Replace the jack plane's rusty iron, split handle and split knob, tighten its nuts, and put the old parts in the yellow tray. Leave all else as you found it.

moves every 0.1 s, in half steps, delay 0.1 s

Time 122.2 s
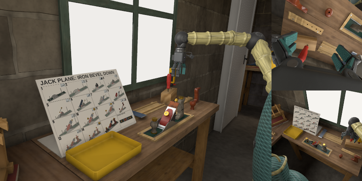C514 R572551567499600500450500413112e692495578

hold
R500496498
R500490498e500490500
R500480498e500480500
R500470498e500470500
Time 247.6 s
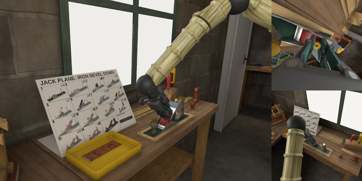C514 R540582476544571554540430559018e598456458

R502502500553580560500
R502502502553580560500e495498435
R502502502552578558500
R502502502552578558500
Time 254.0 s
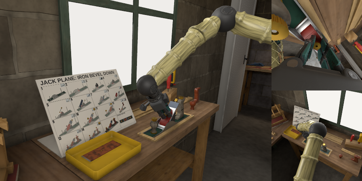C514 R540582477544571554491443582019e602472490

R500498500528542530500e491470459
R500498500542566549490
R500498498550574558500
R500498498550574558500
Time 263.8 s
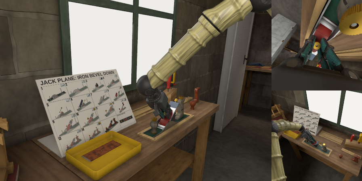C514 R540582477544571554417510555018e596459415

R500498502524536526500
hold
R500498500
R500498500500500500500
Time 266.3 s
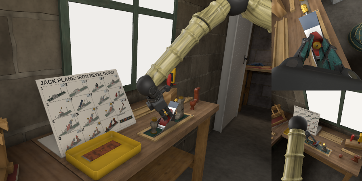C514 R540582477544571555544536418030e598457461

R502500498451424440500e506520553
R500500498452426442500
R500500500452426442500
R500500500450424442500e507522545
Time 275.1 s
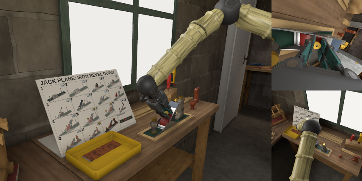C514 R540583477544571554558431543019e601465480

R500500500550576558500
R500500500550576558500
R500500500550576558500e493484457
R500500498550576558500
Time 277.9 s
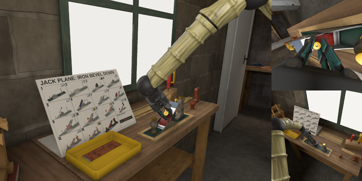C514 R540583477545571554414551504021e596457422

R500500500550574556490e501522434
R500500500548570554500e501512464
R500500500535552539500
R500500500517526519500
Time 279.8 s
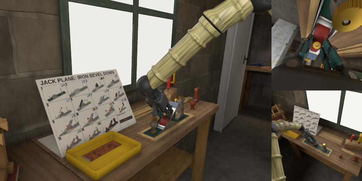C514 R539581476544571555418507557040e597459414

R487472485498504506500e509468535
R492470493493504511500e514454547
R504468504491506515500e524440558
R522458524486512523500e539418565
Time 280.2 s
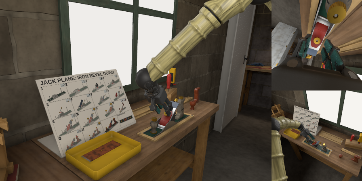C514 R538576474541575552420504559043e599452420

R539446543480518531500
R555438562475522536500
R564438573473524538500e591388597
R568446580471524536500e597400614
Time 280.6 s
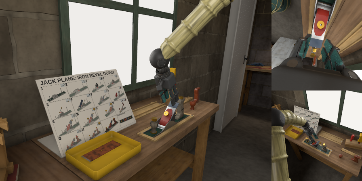C514 R547564485528590534428496570043e610432436

R566454577469524534500
R557468567472522528500
R546482554476518522500
R529494534483514517500
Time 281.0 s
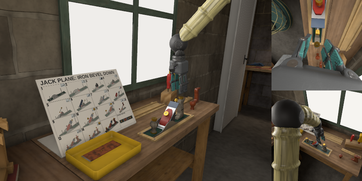C514 R560556501509599511442496581043e631413462

R517500519489510511500
R511506511491508507500
R508510507492506505500
R504508506496504504500
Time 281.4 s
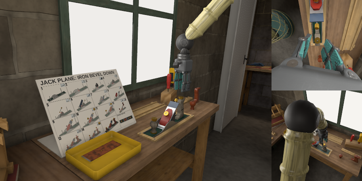C514 R564556505501600501449500586043e640411476

hold
hold
R500498496
hold
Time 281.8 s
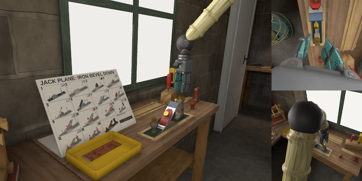C514 R564557506500600500450500586043e641411479

hold
hold
R502500500
R502500500
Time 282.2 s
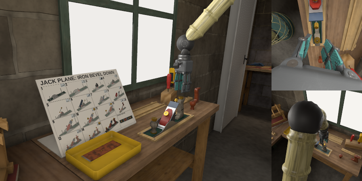C514 R564557506500600500450500586043e641411479

hold
hold
R500510500500500500489
R500520500e493510513
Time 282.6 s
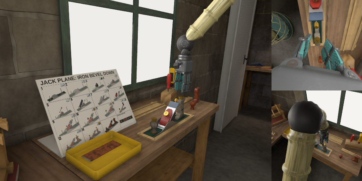C514 R564557506500600500450500586043e641411479

R500528502
R500532504502500502500
R500530502
R500524498
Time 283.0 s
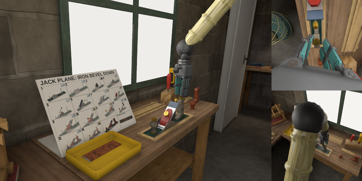C514 R564564507500600501450499586032e638414481

R500520498
R502518500
R500510500
hold
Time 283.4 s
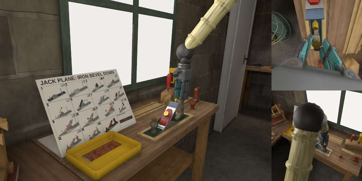C514 R564568507500600501450499586032e636417481

R500498498
R502498498500500500479
R500500500
hold
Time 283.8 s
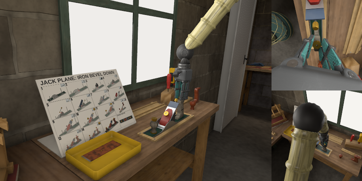C514 R564568506500600501450499586022e636417481

hold
hold
hold
R500500500500454500500
R500500500500406500500e533510567
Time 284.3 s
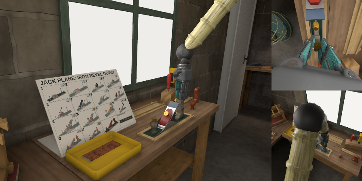C514 R564568506500600501446499584020e637417484

R500500502500388500500
R500500500498388500500e540520583
R500500500498388500500
R500500500498388500500e541532585
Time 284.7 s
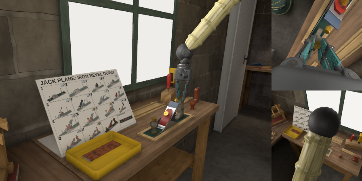C514 R564568506500600501404499527020e642420496

R500500500498388500500
R500500500498388500500e540542583
R500500498498388498500
R500500498498388498500e534550573
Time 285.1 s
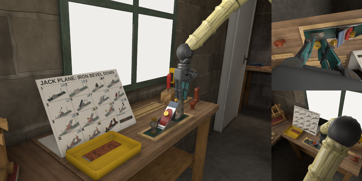C514 R564568507499600501416500446020e651427513

R500500498498388500500
R500498500500388500500e531550563
R500498500500388500500
R500498500498388500500e524548552
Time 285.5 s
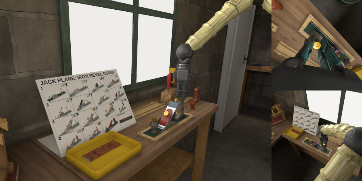C514 R564568506499600501485501401020e657437527

R500498500500390498500e521548546
R500498500500392498500
R500498500498394500500
R500498500500394500500e516538531
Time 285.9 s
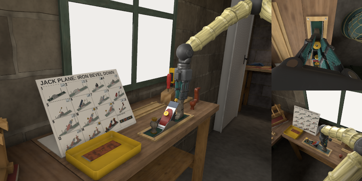C514 R564568506500600501563501422020e662447537

R500498500500394500500
R500498502498394498500e512536525
R500498500500394498500
R500498500500392500500e511530519
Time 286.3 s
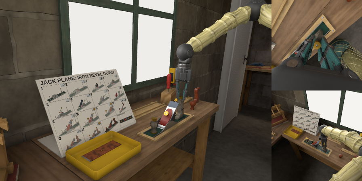C514 R564568506500600501600500501020e665456544

R500498500500394500500
R500498502500396498500e507528517
R500498502500398498500
R500498500500398498500
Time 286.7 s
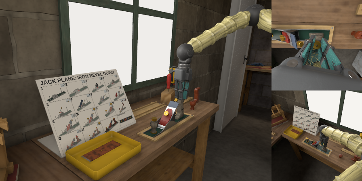C514 R564568506499600501576500565020e667461547

R500498500502410500500e503518508
R500498500502450500500
R500498500500484498500
hold
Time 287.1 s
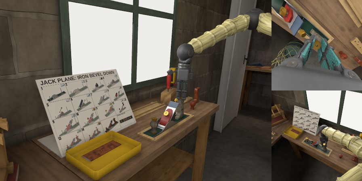C514 R564568506499600500525500597020e668465549

hold
R498498500502502500510
R498498500502502500509
hold
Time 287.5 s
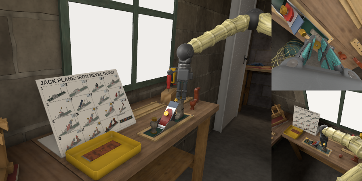C514 R564568507499600501525500597030e668465549

hold
R502500498500514498500
R502500498500552500500
R500498498500586500500e497484492
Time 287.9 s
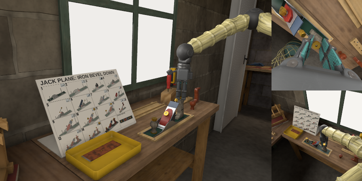C514 R564568507500600501529499596029e667464548

R500498498500600500500
R500500498500602500500e493478487
R500498498500604500500
R500498498500604500500e491472483
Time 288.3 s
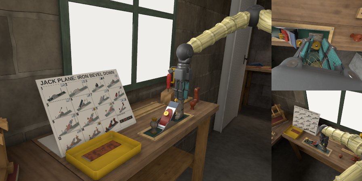C514 R564568507500600500589500546029e666458545

R500498498502606500500
R500500498502608500500e490470479
R500498498502606502500
R500500498500606502500e490468477
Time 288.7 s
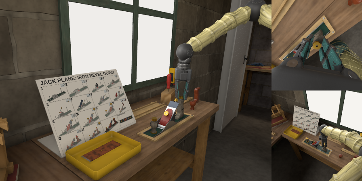C514 R564568507500600501598500478029e664453542

R500498498500606500500
R500500498500608500500e484464469
R498498498500608500500
R502498498500610500500e481458460
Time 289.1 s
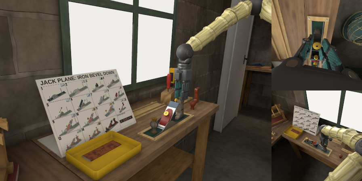C514 R564568506499600501542501409029e660443534

R502498500500610500500
R500498500500612500500e476454452
R498498498502612500500e472456446
R500498498502612500500
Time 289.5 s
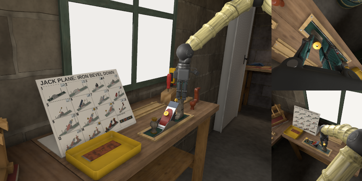C514 R564568507499600500471500404029e657436526

R500498498500612500500e469456435
R500498498500612500500
R500500498500612500500e465462429
R500500500502612500500
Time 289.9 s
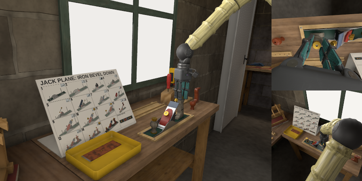C514 R564568507500600501409500458029e650426512

R502498500502612500500e466470427
R500498498500612500500
R500500498500612500500
R500500500500610500500e462482421
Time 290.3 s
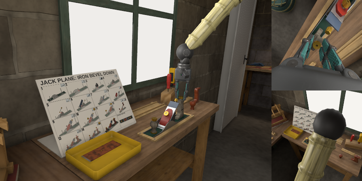C514 R564568507500600500414500550029e640418491

R500498500502588500483
R502498500502546500500
hold
R500500500
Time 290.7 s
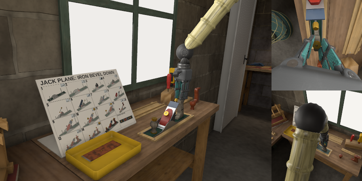C514 R564568507500600501450499586021e636417482

R500500500500476500500e512504525
R500500500500432500500
R500500500498400500500
R500500500498390500500e540520581
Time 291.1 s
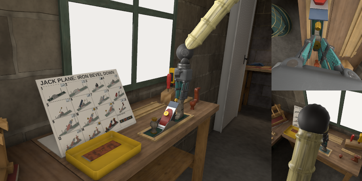C514 R564568506500600501432499573020e639418487

R500500500498388500500
R500500500498386500500e541532587
R500500500498386498500
R500500500498388498500e539542585
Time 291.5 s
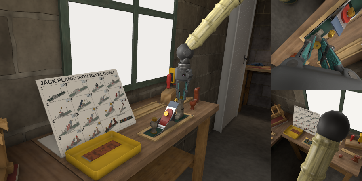C514 R564568506499600502401499487020e648424507

R500500500498388498490
R500500500498388498500e534548575
R500498500498388500500
R500498500498388500500e529550562
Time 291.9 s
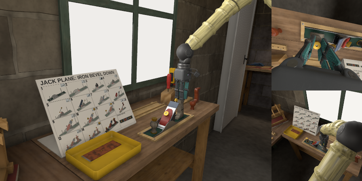C514 R564568506500600501435501424020e654431520

R500498500500388500500e528550558
R500498500500388500500
R500498500500390498500e521548546
R500498500500392498500
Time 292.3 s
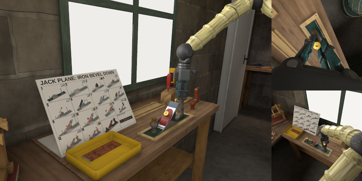C514 R564568506499600501514501401020e660441532

R500498500498394500500
R500498500500394500500e516540531
R500498500500392498500
R500498500500394498500e512536525
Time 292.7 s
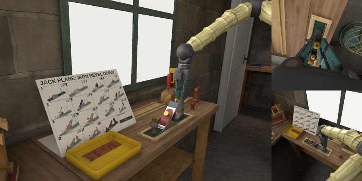C514 R564568506499600501582501442020e663450540

R500498500500394498500
R500498500500394498500
R500498500500394498500e507530517
R500498500500394498500
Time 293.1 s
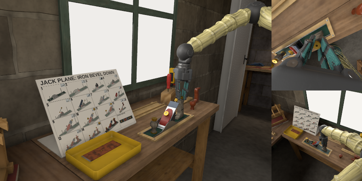C514 R564568506499600501598501519020e666457544

R500498500500396498500
R500498500500398498500e503522512
R500498500500400498500
R500498500500426498500
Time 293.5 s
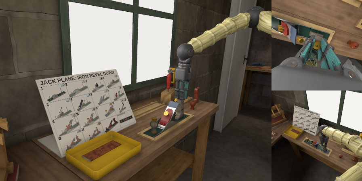C514 R564568506499600500556500583019e668463548

R500498500502466498500
hold
hold
R500498500502500498510
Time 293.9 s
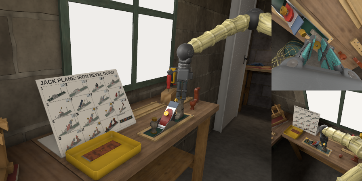C514 R564568506499600500525500597019e668465549

hold
hold
hold
R500498498500512500500e498504500
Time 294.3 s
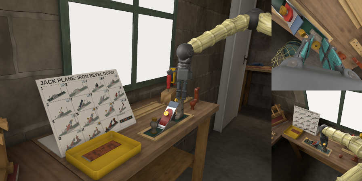C514 R564568507499600501525499597030e668464549

R500500498500548500500
R500500498500584500500e495486492
R500498498500600500500
R500498496500602500500e493478487
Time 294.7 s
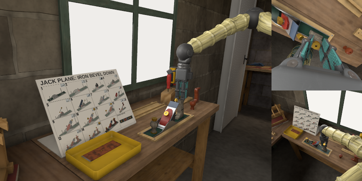C514 R564568507500600501556500583030e667463548

R500498498502602500500
R500500500502604500500e493474485
R500500498500606502500
R500500498500608502500
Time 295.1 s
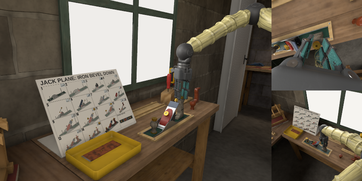C514 R564568507500600501598500520030e666458545

R500498498500608500500e488468477
R500498498500606500500
R500498498500606500500e488466475
R500498498502608500500
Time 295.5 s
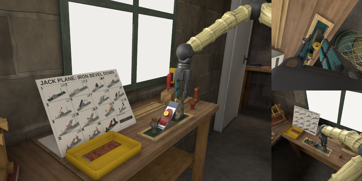C514 R564568507499600500582501443030e664451540

R500500498502608500500e483462467
R500498498500610500500
R502498500500612500500e481458460
R500498500500612500500
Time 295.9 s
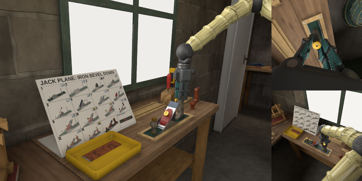C514 R564568506500600501515501401030e660442533

R500498498500610500500e474454448
R500500498500612500500e472454442
R500498498502612500500e471456438
R500498498502612500500
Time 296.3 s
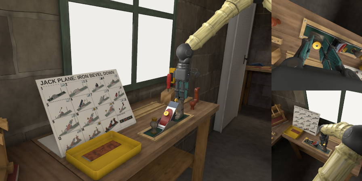C514 R564568507500600500428500430030e653430518

R500498498500612500500
R500500498500612500500e467464429
R500500500502612500500
R502498500502610500500e464470425
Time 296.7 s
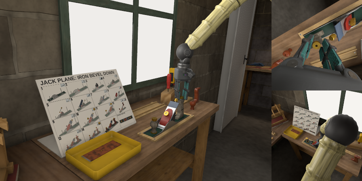C514 R564568506500600501400500497030e647423506

R500498498500610500500
R500500498500612500500
R500500500500594500482e469488435
R500498500502550500500
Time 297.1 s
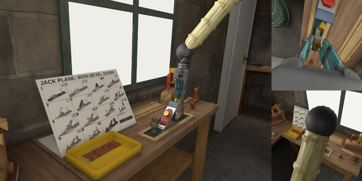C514 R564568507500600500432500573030e639418489

R502498500502514500500
hold
R500498500500482500500
R500498500500438500500e524508550
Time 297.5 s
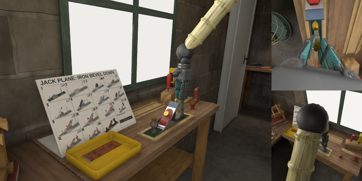C514 R564568507500600501450499587020e637417484

R500498500498402500500
R502498500498388500500
R500498500498386500500e541526585
R500498500498386498500
